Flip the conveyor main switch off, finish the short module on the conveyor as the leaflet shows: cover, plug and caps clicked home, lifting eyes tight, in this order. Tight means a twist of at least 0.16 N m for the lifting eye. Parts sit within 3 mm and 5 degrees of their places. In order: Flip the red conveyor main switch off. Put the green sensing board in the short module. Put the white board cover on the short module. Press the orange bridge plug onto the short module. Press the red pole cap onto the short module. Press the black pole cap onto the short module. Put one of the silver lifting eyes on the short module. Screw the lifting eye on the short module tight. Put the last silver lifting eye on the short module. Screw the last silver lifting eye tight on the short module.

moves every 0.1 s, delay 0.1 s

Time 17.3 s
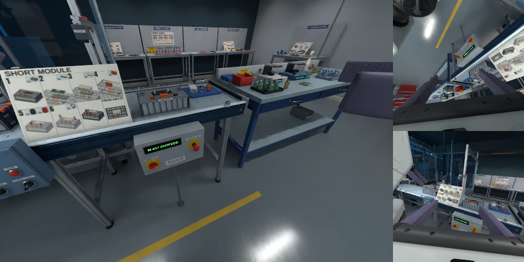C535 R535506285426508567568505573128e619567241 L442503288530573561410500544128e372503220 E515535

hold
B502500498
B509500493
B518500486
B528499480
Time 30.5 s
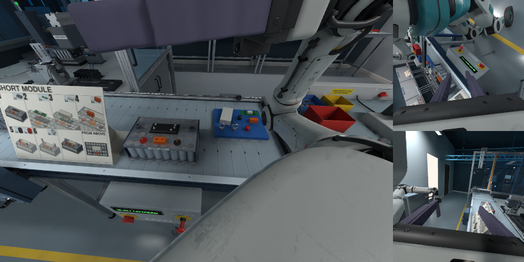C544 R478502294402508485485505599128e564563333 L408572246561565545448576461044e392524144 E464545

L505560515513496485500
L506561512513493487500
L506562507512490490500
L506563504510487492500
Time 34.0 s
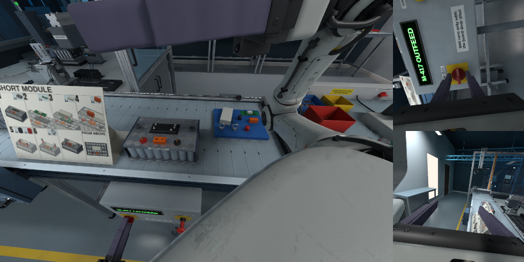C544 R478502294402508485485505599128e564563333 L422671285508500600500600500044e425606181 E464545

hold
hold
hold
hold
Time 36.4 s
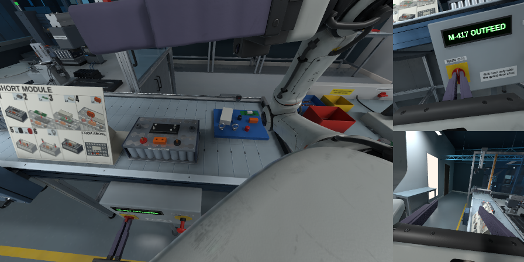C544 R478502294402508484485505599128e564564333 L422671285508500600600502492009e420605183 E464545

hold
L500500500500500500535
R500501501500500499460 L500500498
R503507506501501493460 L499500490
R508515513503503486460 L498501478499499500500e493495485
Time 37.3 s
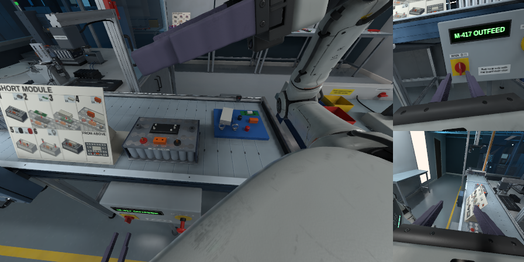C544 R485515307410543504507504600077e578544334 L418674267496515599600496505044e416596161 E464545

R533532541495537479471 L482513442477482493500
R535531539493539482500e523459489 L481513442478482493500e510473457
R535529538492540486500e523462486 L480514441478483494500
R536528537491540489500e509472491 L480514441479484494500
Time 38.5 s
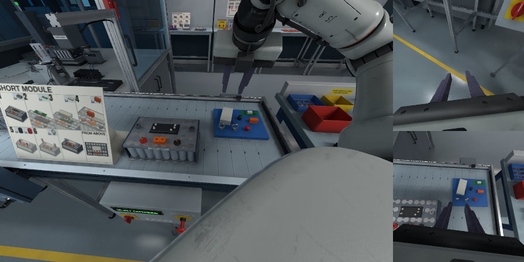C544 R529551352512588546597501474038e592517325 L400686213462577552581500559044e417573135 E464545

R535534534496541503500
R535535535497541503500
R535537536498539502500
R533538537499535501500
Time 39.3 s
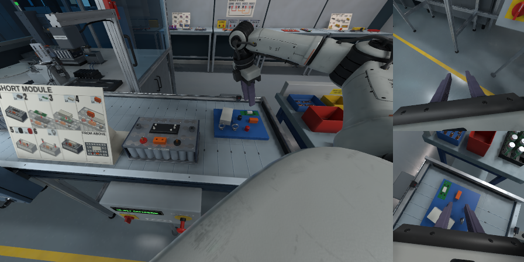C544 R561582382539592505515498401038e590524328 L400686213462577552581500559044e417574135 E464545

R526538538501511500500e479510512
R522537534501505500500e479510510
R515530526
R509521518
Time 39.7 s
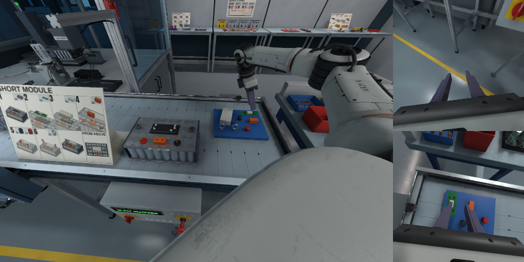C544 R574599397539592497495498400038e581528333 L400686213462577552581500559044e417574135 E464545

R503513510
R499507504
hold
hold
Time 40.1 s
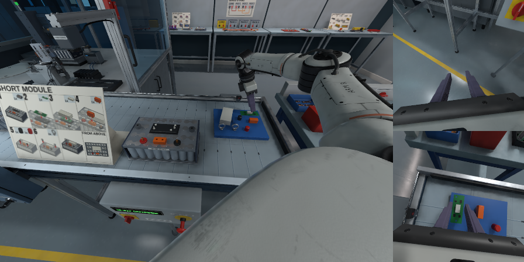C544 R576605402539592498496499400038e577530335 L400686213462577552581500559044e417574135 E464545

R500500501
hold
R500501500
R499506500
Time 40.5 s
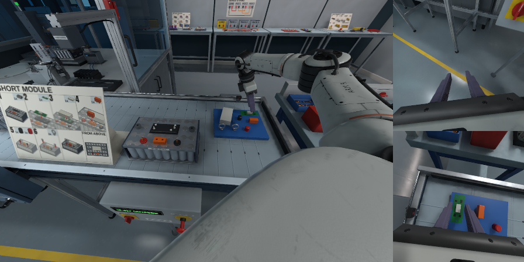C544 R576605402539592498496500400038e577530335 L400686213462577552581500559044e417574135 E464545

R499512500
R499514500
R499512499
R499507499
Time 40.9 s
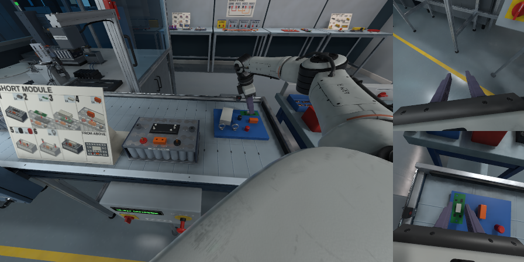C544 R576610402539592498496500400038e576533335 L400686213462577552581500559044e417574135 E464545

hold
hold
R500500500500500501471
hold
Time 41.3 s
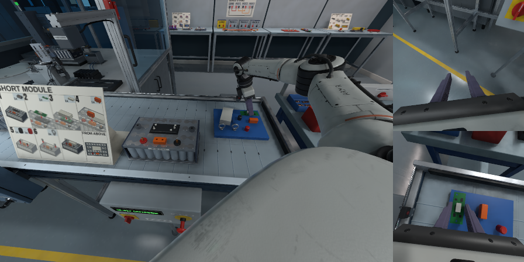C544 R576611402539592498496500400038e576533335 L400686213462577552581500559044e417574135 E464545

hold
hold
hold
hold
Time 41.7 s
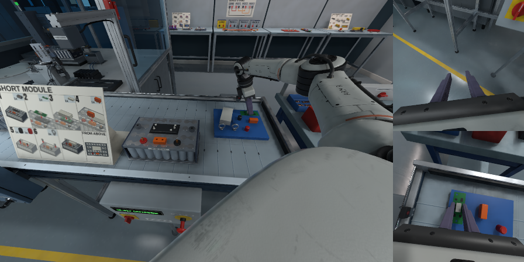C544 R576611402539592498496500400015e577533335 L400686213462577552581500559044e417574135 E464545

hold
hold
R496490499500496499500
R491480497500491500500
R481476493500481500500
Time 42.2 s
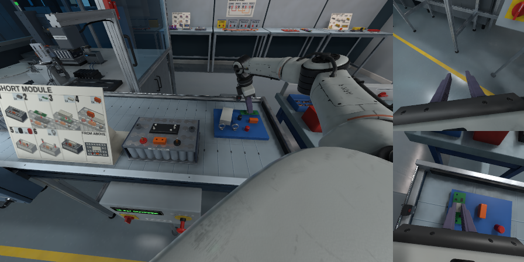C544 R574608402539592500501500400015e577532335 L400686213462577552581500559044e417574134 E464545

R471477488500472500500
R465480486500467500500
R462483486500465500500
R461485486499464500500
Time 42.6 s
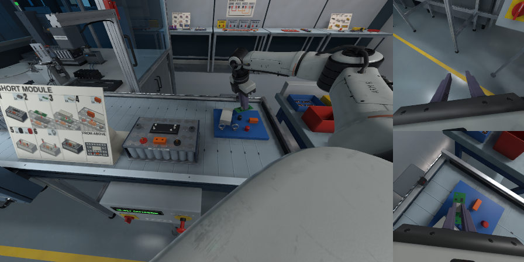C544 R559598396534592520549501413015e589528329 L400686213462577552581500559044e417574135 E464545

R460486485499464500500
R460488484499465500500
R459488484499465501500e507496495
R459490483499464501500e505495496
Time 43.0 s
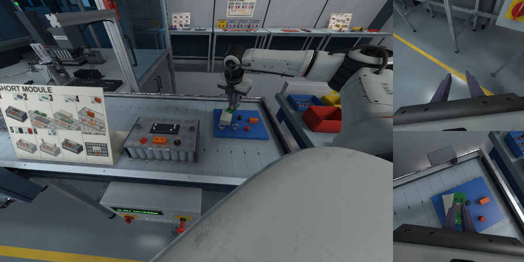C544 R543593390521592533584500446015e592527327 L400686213462577552581500559044e417574135 E464545

R458490483500464500500
R457491482500464500500
R457491481499464501500
R457492480499464501500
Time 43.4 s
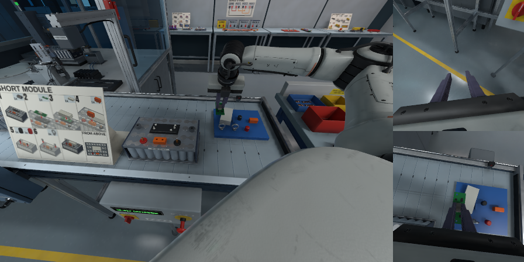C544 R524588382501592539600500499015e593526326 L400686213462577552581500559044e417574135 E464545

R456492480500464500500
R456492479500464500500
R456492478500464501500e489492505
R456493478500465501500
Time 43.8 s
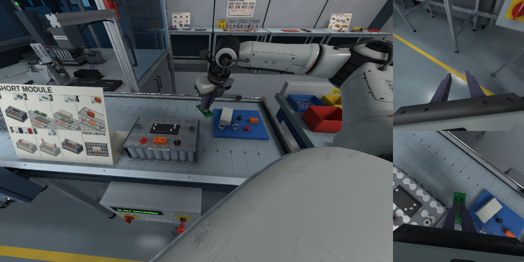C544 R505585373480592533585500552015e591525328 L400686213462577552581500559044e417574135 E464545

R455493477500465500500
R454495475499464500500
R452495475500464500500
R451496474500465501500
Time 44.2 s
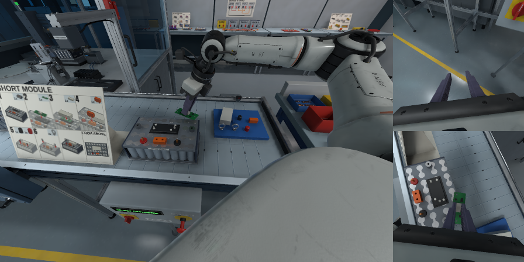C544 R485582362466592517546500589015e582521332 L400686213462577552581500559044e417574135 E464545

R451498473500469501500
R461503478500480500500e468496508
R474507486500491500500
R487508494
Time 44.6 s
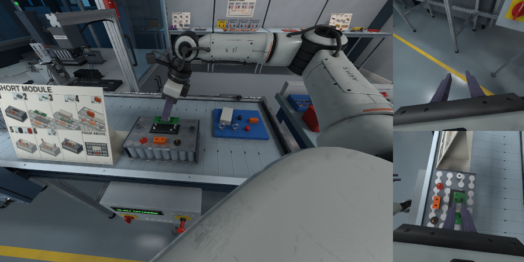C544 R466582352462593503509500600015e567520337 L400686213462577552581500559044e417573135 E464545

R496508499
R500506500
R501503500
hold
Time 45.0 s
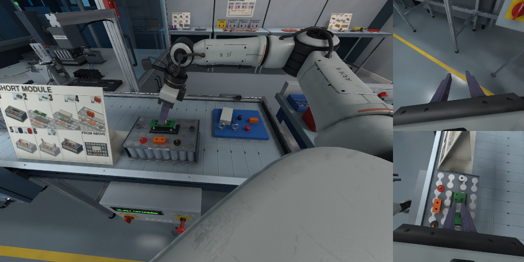C544 R464585351462592503508500600015e564521337 L400686213462577552581500559044e417573135 E464545

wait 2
R501501500
R502503500
R502506500
R502507500
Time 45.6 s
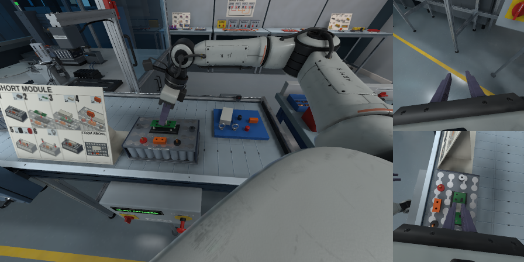C544 R464586351462592503508500600015e564521337 L400686213462577552581500559044e417573135 E464545

R501508500
R500508500
R500505500
R500502500
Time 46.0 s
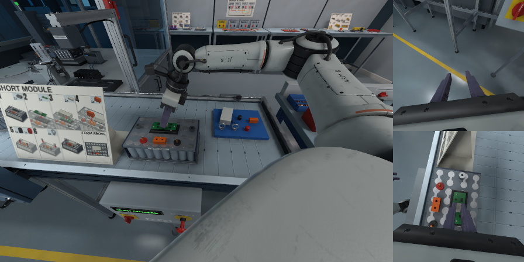C544 R465589351462592503508500600015e565523338 L400686213462577552581500559044e417573135 E464545

R500501500
hold
hold
R500501500500500500515
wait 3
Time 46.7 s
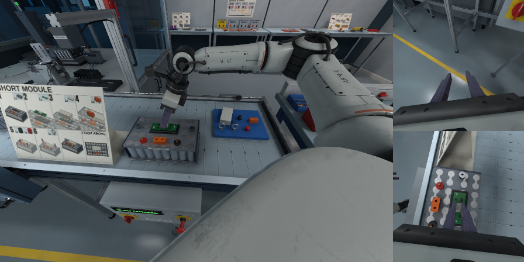C544 R465590351462592503508500600018e564523338 L400686213462577552581500559044e417573135 E464545

hold
hold
R502496502500502501500
R507490505500505500500
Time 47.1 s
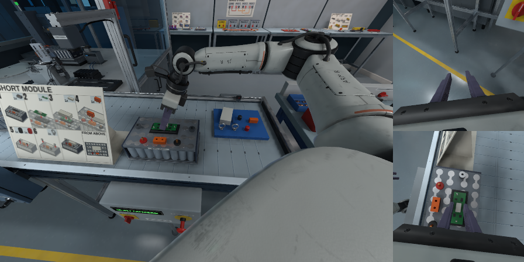C544 R465590351462592503509500600030e565523338 L400686213462577552581500559044e417573135 E464545

R516488511500512500500
R528492518500522500500
R538496525500530499540
R542499528499533499540e526497491
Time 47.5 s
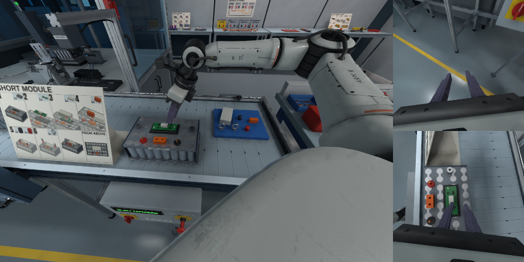C544 R476586359465592515540500592030e574521335 L400686213462577552581500559044e417573135 E464545

R544500529499534499540e524498491
R545501529500535499540e520501492
R547503528500535499529e518502492
R548504529500535499500
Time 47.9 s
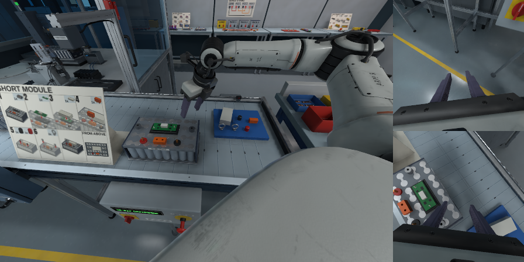C544 R494586370476593529577500564070e582521332 L400686213462577552581500559044e417574135 E464545

R548505529499534499500
R549506529499534500500
R551508529500534499500
R553510529500534499500
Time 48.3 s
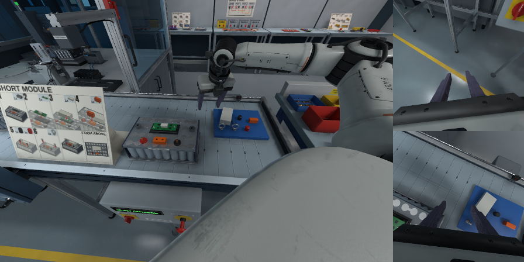C544 R516588383493593536599501517078e589524329 L400686213462577552581500559044e417574135 E464545

R551514528499531500500e504503498
R546518526499525500500e504503498
R535519521500516499500e504505498
R521520512501507499500e503506499
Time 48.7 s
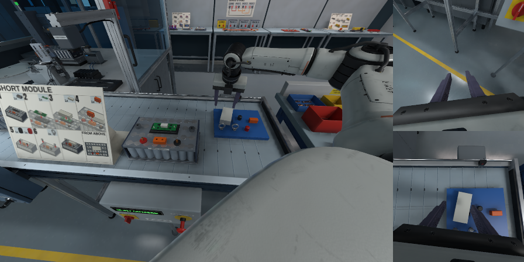C544 R537595395509594534597500474078e591526327 L400686213462577552581500559044e417574135 E464545

R509515505e502503499
R502508502
hold
hold
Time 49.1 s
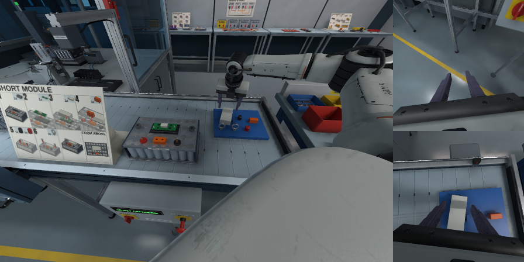C544 R541600397510593534596500471078e592527327 L400686213462577552581500559044e417574135 E464545

R500500499
hold
R500500500
R500503500
